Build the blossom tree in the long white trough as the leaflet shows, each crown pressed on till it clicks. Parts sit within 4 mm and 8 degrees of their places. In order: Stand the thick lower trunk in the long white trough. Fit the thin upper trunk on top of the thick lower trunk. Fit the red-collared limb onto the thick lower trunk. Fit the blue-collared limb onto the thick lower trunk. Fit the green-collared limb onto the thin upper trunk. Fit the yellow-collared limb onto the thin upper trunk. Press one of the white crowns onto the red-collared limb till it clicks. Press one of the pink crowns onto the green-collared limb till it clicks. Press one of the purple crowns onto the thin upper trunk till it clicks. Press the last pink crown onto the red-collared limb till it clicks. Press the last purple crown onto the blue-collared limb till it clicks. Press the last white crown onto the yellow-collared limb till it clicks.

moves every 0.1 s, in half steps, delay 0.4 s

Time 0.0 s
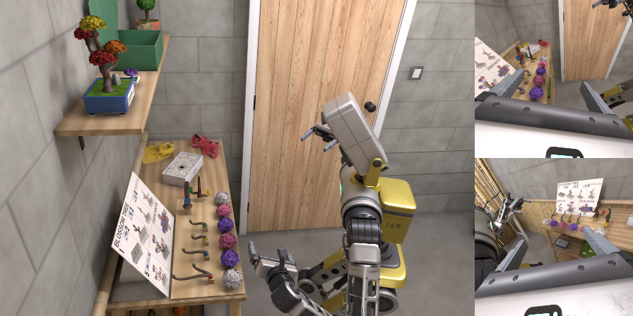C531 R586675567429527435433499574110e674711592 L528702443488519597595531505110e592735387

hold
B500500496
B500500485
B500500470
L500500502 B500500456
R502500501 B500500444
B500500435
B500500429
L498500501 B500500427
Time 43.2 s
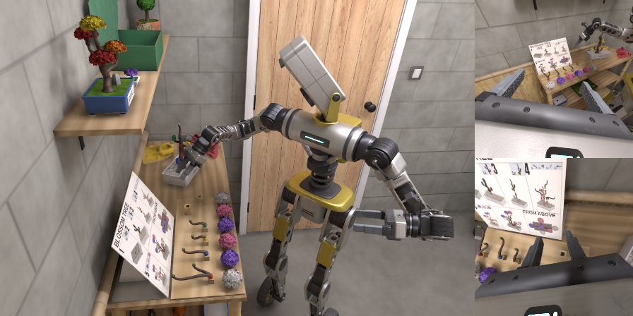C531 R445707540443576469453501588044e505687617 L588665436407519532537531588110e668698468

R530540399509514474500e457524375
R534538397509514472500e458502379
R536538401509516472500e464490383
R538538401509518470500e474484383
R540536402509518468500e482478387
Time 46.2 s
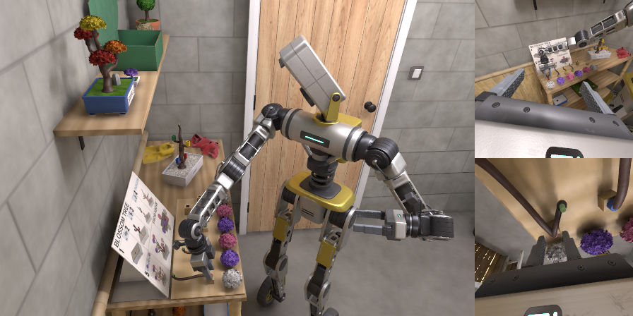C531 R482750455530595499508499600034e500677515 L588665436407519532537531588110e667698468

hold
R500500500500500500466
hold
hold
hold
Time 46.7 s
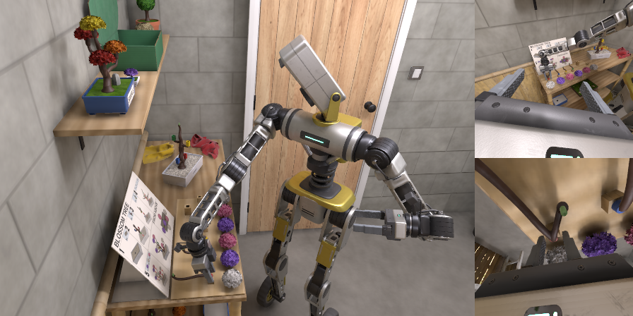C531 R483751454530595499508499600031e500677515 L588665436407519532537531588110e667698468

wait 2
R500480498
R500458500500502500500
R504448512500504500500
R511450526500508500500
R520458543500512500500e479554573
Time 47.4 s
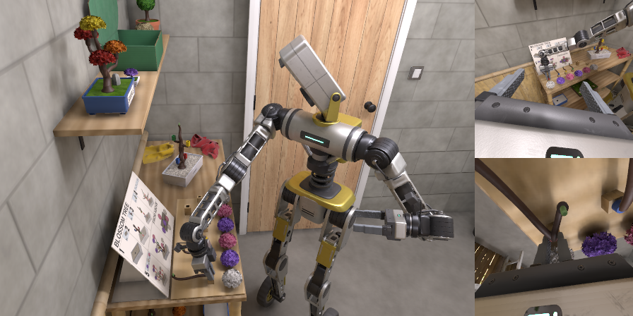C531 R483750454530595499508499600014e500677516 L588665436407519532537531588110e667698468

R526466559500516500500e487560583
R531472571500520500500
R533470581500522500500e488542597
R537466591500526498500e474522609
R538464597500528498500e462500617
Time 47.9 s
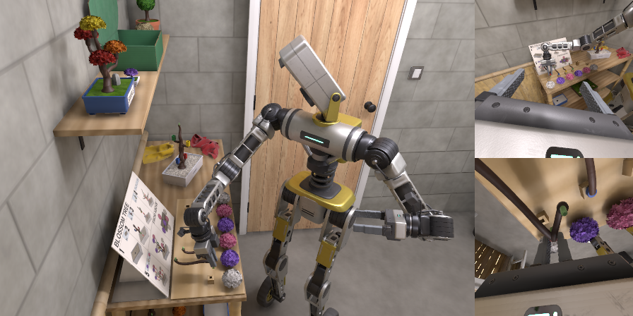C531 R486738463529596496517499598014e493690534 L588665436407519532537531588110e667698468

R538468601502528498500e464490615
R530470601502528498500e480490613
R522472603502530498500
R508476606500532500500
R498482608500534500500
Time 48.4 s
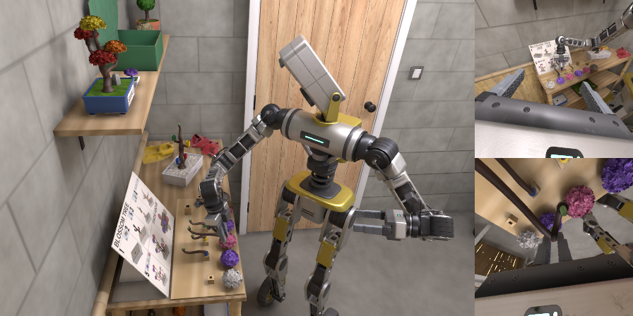C531 R496729487526596489541500591014e487695563 L588665436407519532537531588110e667698468

R488486607502534498500e513456626
R480488603502532498500e521444623
R473492593502530500500e522430613
R471496581500526502500e531442593
R471498577500524500500e557480576
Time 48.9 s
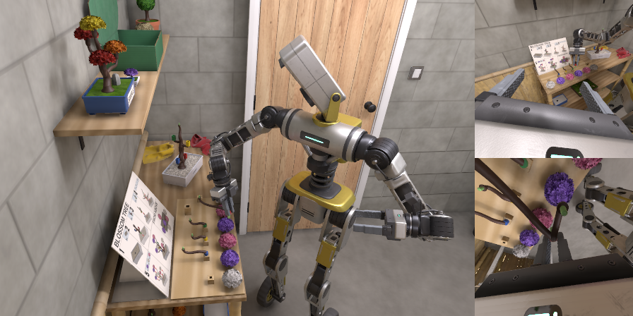C531 R497723516522596482566499575014e487687596 L588665436407519532537531588110e667698468

R467498583502528500500e579506567
R461500593502530500500
R460500602502532502500
R458500606502534502500
R458500608504534500500
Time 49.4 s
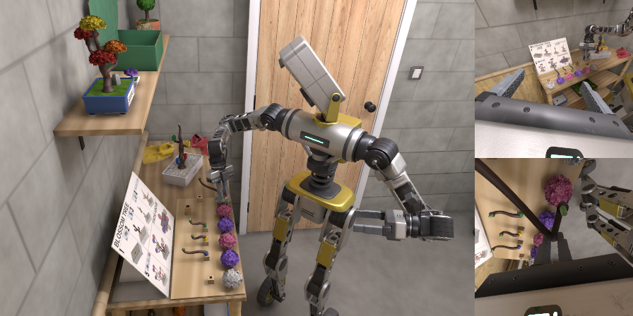C531 R489722538517596477583499556014e500678620 L588665436407519532537531588110e667698468

R458500608504534500500
R458500608502534500500
R458500608502534500500
R458500608502534500500
R460500608502536500500
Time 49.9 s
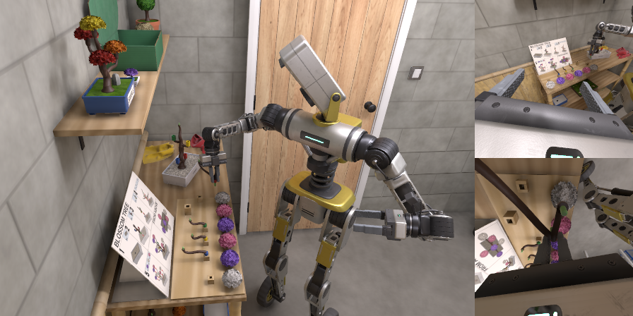C531 R478721566508596474596500529014e524681631 L588665436407519532537531588110e667698468

R460500608502536500500
R460500608502534498500
R458500606500534498500
R458500606500534500500
R458500606502534500500
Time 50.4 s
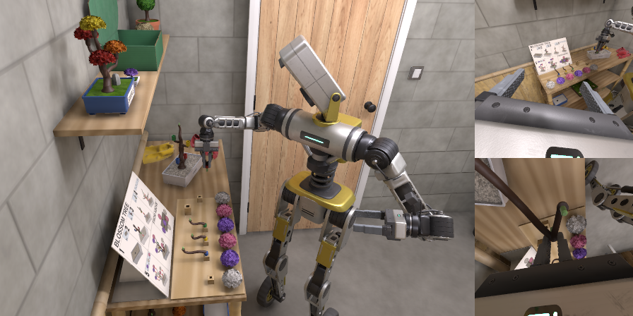C531 R466720597499596474600500494014e534680633 L588665436407519532537531588110e667698468

R458500606502534500500
R446500598502530500500
R431500587502524500500
R416502567502516500500
R412506547502510500500
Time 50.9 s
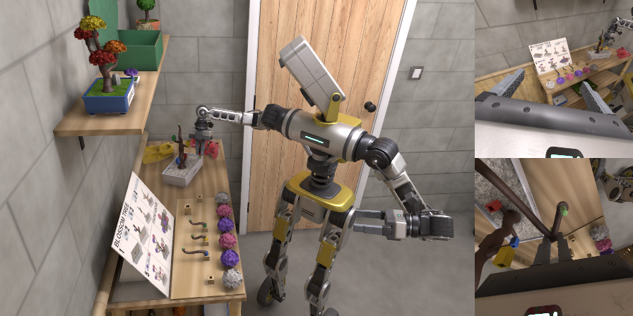C531 R456719622492596475594499467014e531677634 L588665436407519532537531588110e667698468

R435518526
R468530511
R492526502
hold
hold
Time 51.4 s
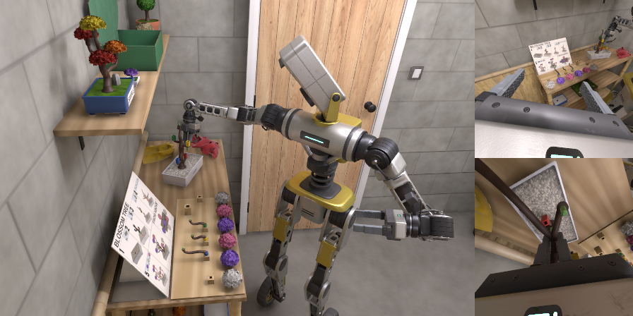C531 R436720638489597477589499455014e512670631 L588665436407519532537531588110e667698468

R500502500
hold
hold
hold
hold
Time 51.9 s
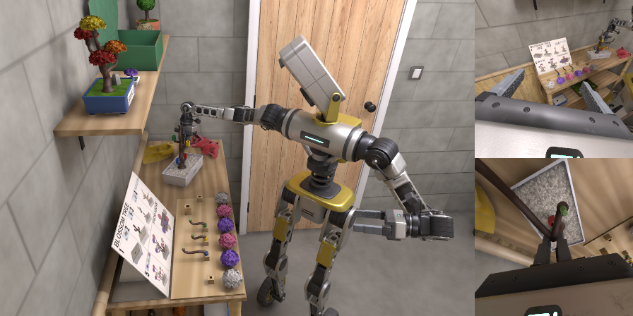C531 R435724639489597477589499454014e510671630 L588665436407519532537531588110e667698468

hold
R500502500500502500500
R502506500
R504508502
R502510502
R500512500
R500512500
R500512500
R500512500
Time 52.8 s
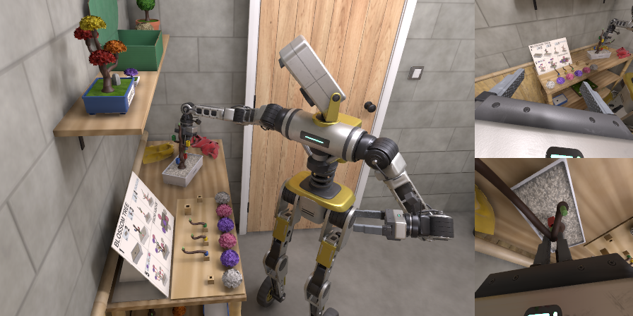C531 R436725639489597477589499454014e511671630 L588665436407519532537531588110e667698468

R500510500
R502510500
R502512500
R500512500
R500510500
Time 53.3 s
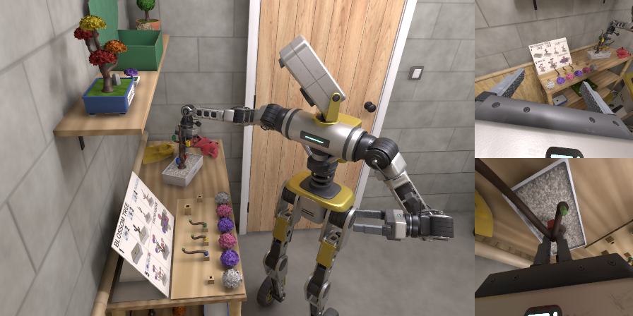C531 R435729639489597477589499454014e510672630 L588665436407519532537531588110e667698468

R500510500
R500510500
R500512500
hold
R498502500
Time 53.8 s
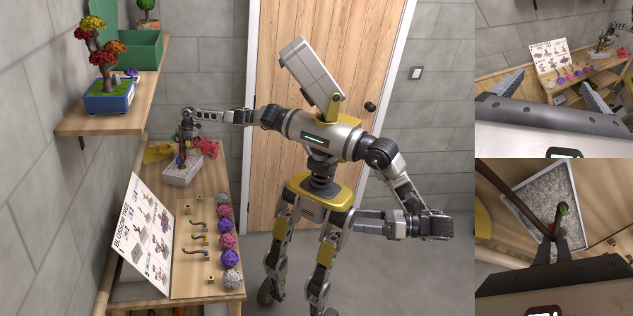C531 R436731639489597477589499454014e510673629 L588665436407519532537531588110e667698468

hold
hold
hold
hold
hold
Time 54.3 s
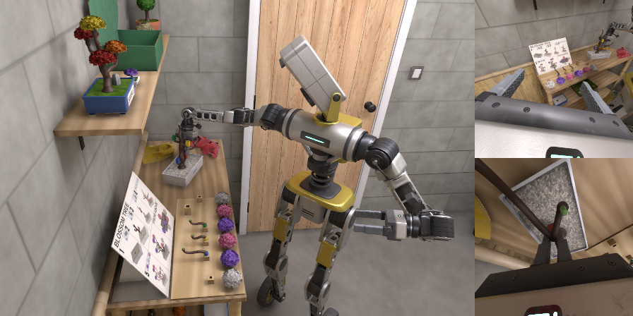C531 R435731639489597477589499454014e510673629 L588665436407519532537531588110e667698468

R502502498500500500518
hold
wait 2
R500490502
R502468508
R512444512498498500500
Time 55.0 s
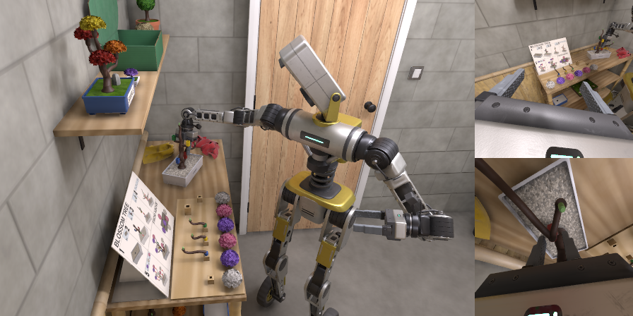C531 R436732639489597477589499454032e510673629 L588665436407519532537531588110e667698468

R534430513498492500500
R554424506496484500500
R572426487494476502500
R579436465492470502500
R578452437492468502500
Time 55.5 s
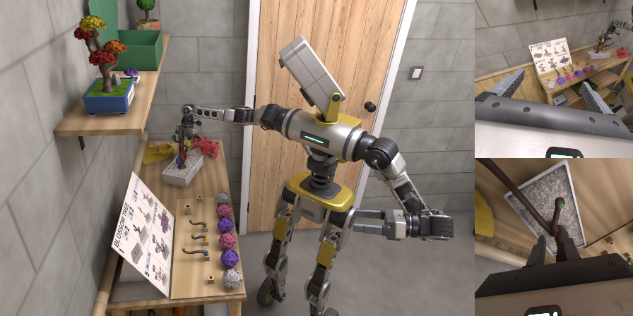C531 R438723640489597476589499455032e514670632 L588665436407519532537531588110e667698468

R567468415490466500500
R554482400490466500500e534528493
R542494390490468500500
R532504385490470500500
R526510385490472498500
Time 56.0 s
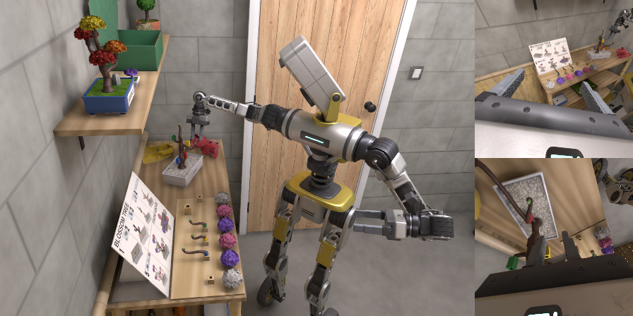C531 R458706629494595468598499481032e530671636 L588665436407519532537531588110e667698468

R520514385490474498500
R514518383490476498500
R512520383492478498500
R510522386492478498500
R506524388492478498500
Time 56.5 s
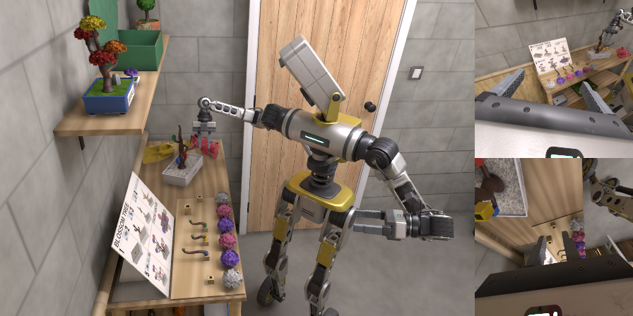C531 R466706603503592462600499505032e532678634 L588665436407519532537531588110e667698469

R504526388492478498500
R504526388494480500500
R502528388494480500500
R502528388494480498500
R500530388494478498500
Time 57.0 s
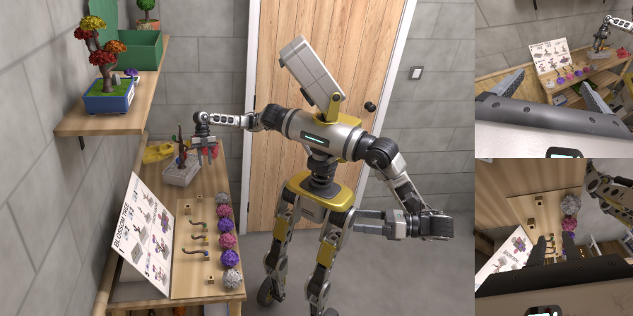C531 R469712573513589457597499526032e521681630 L588665436407519532537531588110e667698469

R502530390494476498500
R502528394496474498500
R502526402498474500500e426498435
R501526408498476502500e445524422
R501528406498472502500e462550403
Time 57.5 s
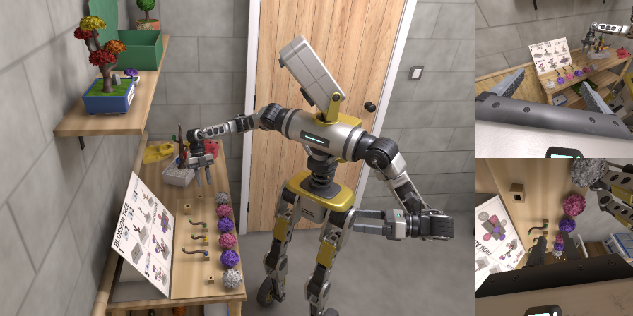C531 R470720543523587457590499545032e501679620 L588665436407519532537531588110e667698469

R502530402498468502500e470556387
R504530402500464502500
R505528410502462504500
R505524420504462506500
R505524430504462508500
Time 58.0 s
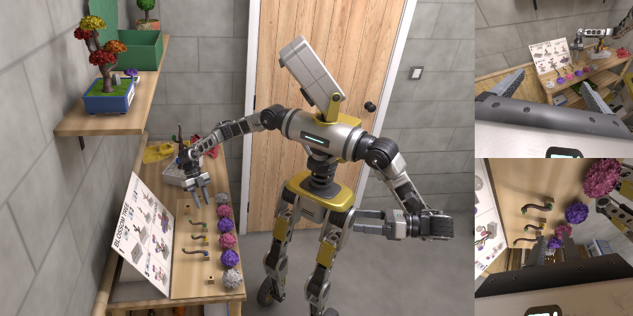C531 R471727517533586463575499566032e487686597 L588665436407519532537531588110e667698468

R504522440502462508500
R502520448502462508500
R502518454502464510500
R503518460502464512500
R503516466502464512500
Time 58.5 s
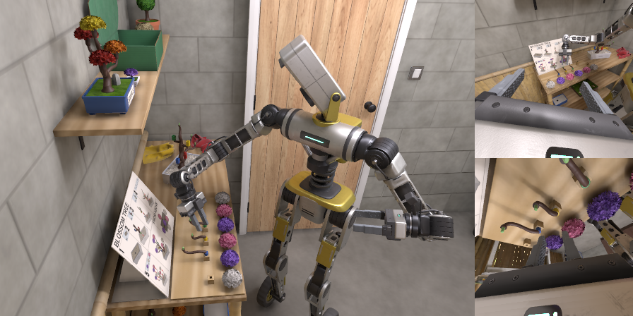C531 R472735494541589480544500590032e483690569 L588665436407519532537531588110e667698468

R503514472502464512500
R501512478500464512500
R501512484501466514500
R502508488498472512500
R500506492498482508500
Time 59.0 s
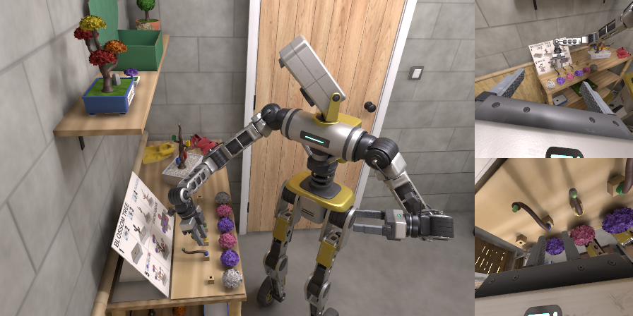C531 R473739484537593495515500599032e483687551 L588665436407519532537531588110e667698468

R500502496500490504500
hold
hold
hold
hold
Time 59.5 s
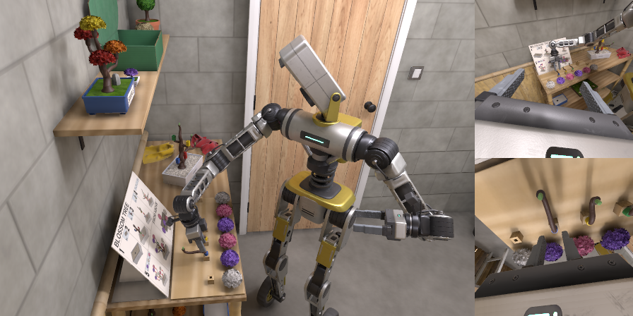C531 R473742481528596503490500599032e483686546 L588665436407519532537531588110e667698468

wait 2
R504514502
R508528504
R510536506
R510536504
R510532502
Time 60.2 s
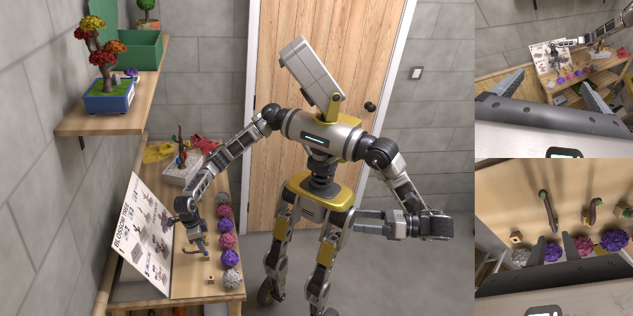C531 R473743481528596503489500599032e484686546 L588665436407519532537531588110e667698468

R508524500
hold
R500504500
hold
R500500500500502500468
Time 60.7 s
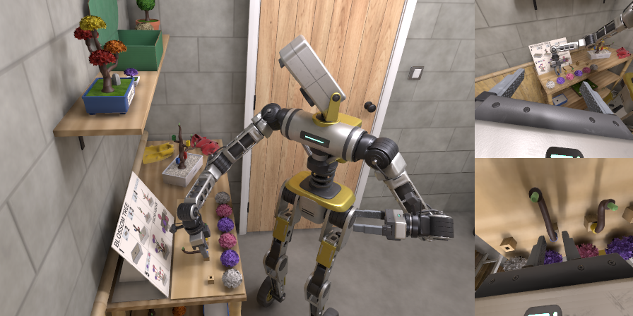C531 R476751482528596503489500599032e486689547 L588665436407519532537531588110e667698468

hold
hold
hold
hold
hold
R500480500
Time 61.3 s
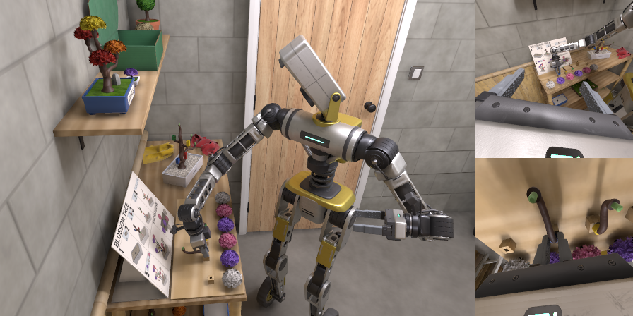C531 R476752482528596503490500599014e486689547 L588665436407519532537531588110e667698468

R498458502
R495444514498496500500
R489442532500492500500e483492533
R480450561500484500500
R471460585500478500500
R468466599500476500500
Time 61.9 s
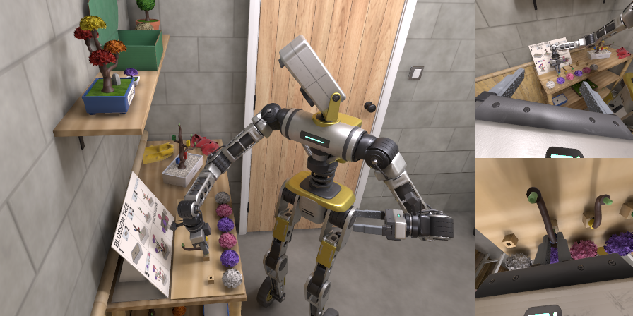C531 R476744483527596503489500599014e484688549 L588665436407519532537531588110e667698468

R468468601500476500500
R466470601502474500500e477458585
R466472601502474500500e479452583
R466476601500476500500
R466480603500476500500
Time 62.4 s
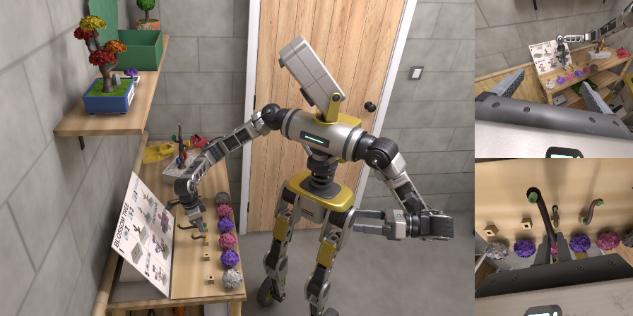C531 R467732507526596508468501595014e478683569 L588665436407519532537531588110e667698468

R464480603500474500500
R464484603500474500500
R466486603500474500500
R466488603500474500500
R464488603500474500500
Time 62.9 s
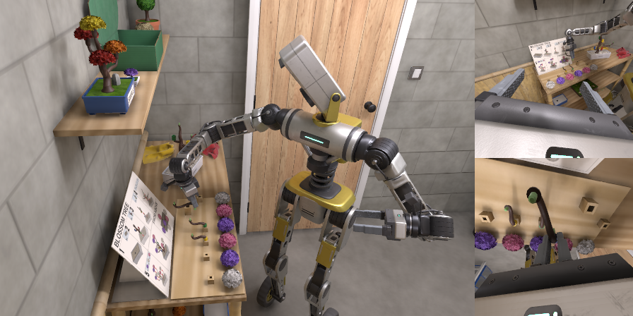C531 R459727532523596513449500586014e475671591 L588665436407519532537531588110e667698468

R464488603500476500500
R464488603500476502500
R464488603500474502500
R464486603500474500500
R464484603500474500500
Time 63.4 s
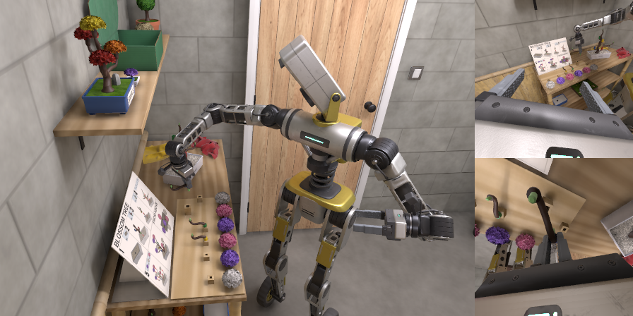C531 R450723560519597518430501572014e479654608 L588665436407519532537531588110e667698468

R464484603500474500500
R466484603500474500500
R464482601498474502500
R464480601498474502500
R466484599500474500500
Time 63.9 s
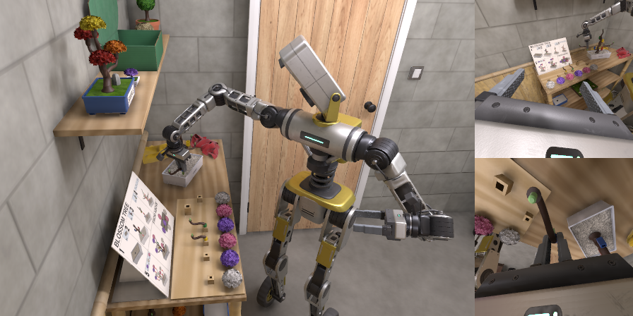C531 R439719591513597522414500551014e484635615 L588665436407519532537531588110e667698468

R469490591500476500500
R478508559500484500500
R491524526
R498522506
R500508502
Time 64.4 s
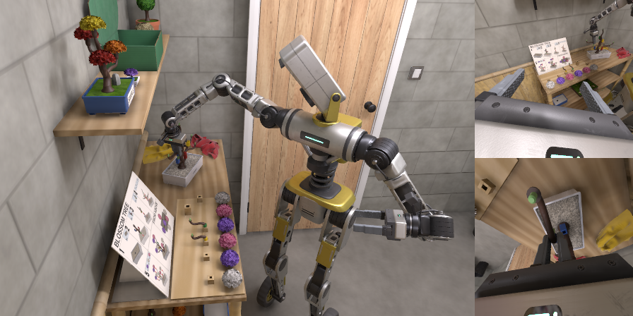C531 R431716614508597523405500532014e487627617 L588665436407519532537531588110e667698468

hold
hold
hold
hold
hold
R500502500500498500500
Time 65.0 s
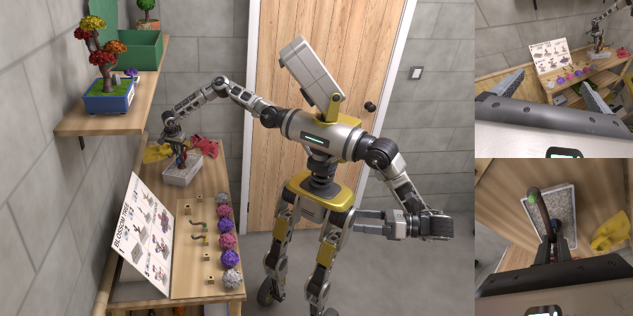C531 R429719618507597523405500530014e486629617 L588665436407519532537531588110e667698468

R502502502498498500500
R502504502498498500500
R500506500
R500512500
R500512500
R500512500
R500512500
R500512500
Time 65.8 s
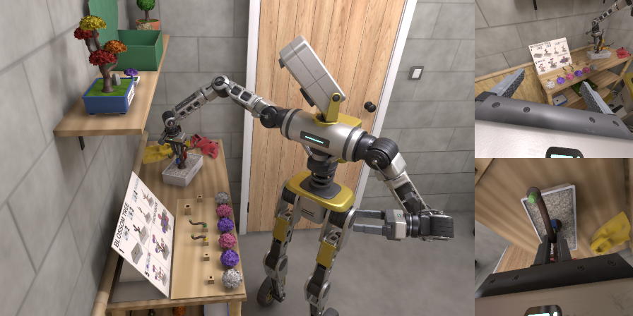C531 R430720618507597522404500528014e486629617 L588665436407519532537531588110e667698468

R500512500
R500512500
R500512500
R500510498
R500510498
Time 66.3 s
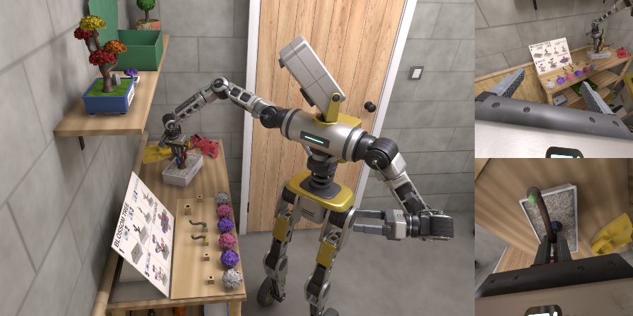C531 R430724618507597523404500528014e485631617 L588665436407519532537531588110e667698468

R500512500
R500514500
R500502500
hold
hold
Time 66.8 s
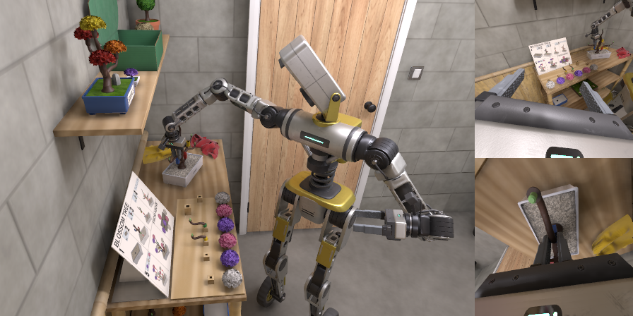C531 R430726618507597523404500528014e485633616 L588665436407519532537531588110e667698468

hold
hold
hold
R500502500500500500518
hold
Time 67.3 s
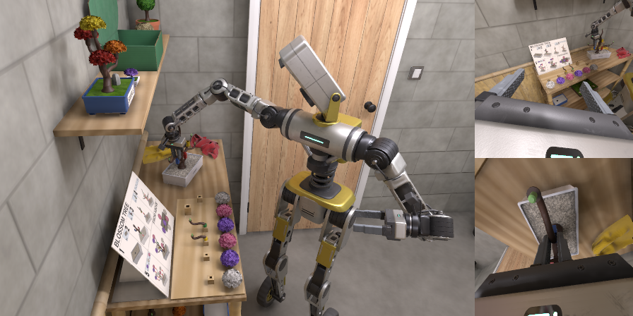C531 R430726618507597523404500528014e485633617 L588665436407519532537531588110e667698468

R500500502
hold
R500496500
R500480494
R498458488
R507444468500508500500
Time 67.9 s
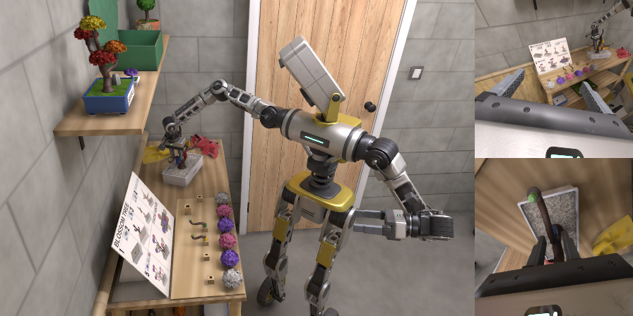C531 R430726618507597523404500528032e485633617 L588665436407519532537531588110e667698468

R518446441498518500500
R531460419498526500500
R541476404498532500500
R546492398498536500500
R546504396498538500500
